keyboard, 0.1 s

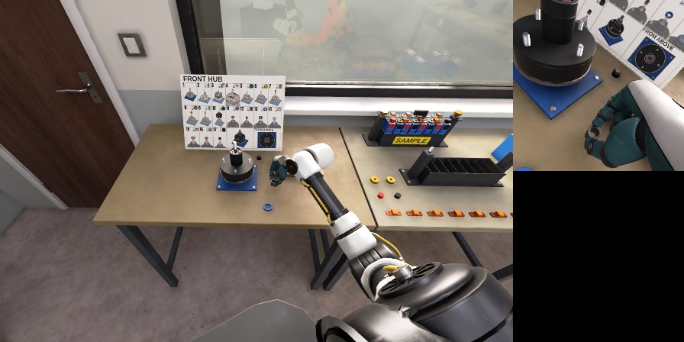R 65 618 534, -29 95 -11, -37 0 93, 6, tips 15 32 124, 15 62 126, 7 44 68, -10 41 61, -22 40 55. Base. Head -27 46. Camera 653, 0 73 69, 100 0 0

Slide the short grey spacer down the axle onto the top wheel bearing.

> a10 r17 w3 x6
